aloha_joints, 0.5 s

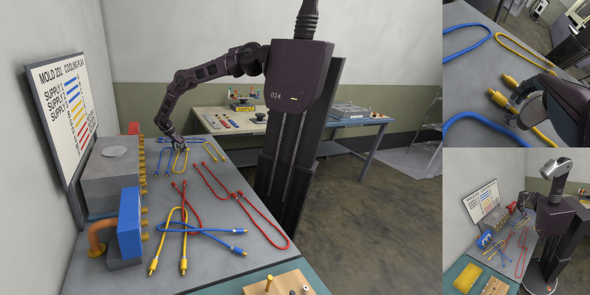R joints 32 72 -124 46 -21 57 -13, 75 -562 25, 2 -13 -99, -64 76 -12, 26, tips 13 20 104, 20 59 105, 5 59 105, -8 34 56, -18 33 50. Torso joints 841. Base. Camera 818 218 572, -75 -49 -44, -57 82 7
[0.562, 1.265, -2.159, 0.797, -0.367, 0.986, -0.224, 0.32, 0.013, 0.020, 0.104, 0.020, 0.059, 0.105, 0.005, 0.059, 0.105, -0.008, 0.034, 0.056, -0.018, 0.033, 0.050, 0.841, 0.000, 0.000, 0.000]

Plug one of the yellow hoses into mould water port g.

[0.501, 1.207, -2.138, 0.706, -0.315, 1.009, -0.252, 0.32, 0.012, 0.020, 0.105, 0.020, 0.059, 0.105, 0.005, 0.058, 0.105, -0.008, 0.034, 0.056, -0.018, 0.033, 0.051, 0.841, 0.000, 0.000, 0.000]
